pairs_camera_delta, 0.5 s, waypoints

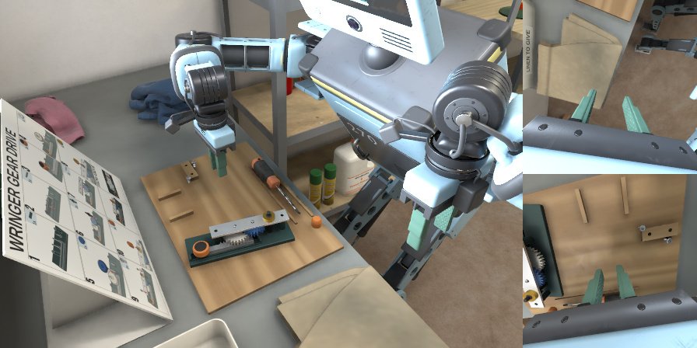R -98 -15 940, 4 78 63, -51 -53 68, 24. L 238 80 577, 4 77 64, 83 -38 41, 48. Base. Camera 1466, -4 -77 -64

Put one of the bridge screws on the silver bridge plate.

R: position x=-77 y=-40 z=+94 rotation rx=+0.1 ry=-2.9 rz=-2.5 | L: position x=+0 y=+0 z=+0 rotation rx=+0.0 ry=+0.0 rz=+0.0 | base forward=+0 left=+0 turn_left=+0.0
